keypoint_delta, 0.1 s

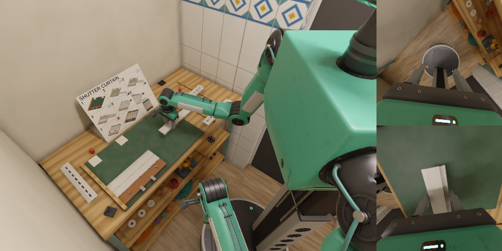R -107 905 802, 1 100 0, -77 1 64, 49. L 74 813 266, 0 100 0, 0 0 100, 74. Base. Camera 980, 0 75 66, 100 0 0

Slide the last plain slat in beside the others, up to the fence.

R462512467489500507505499495 L500500500 B500500500
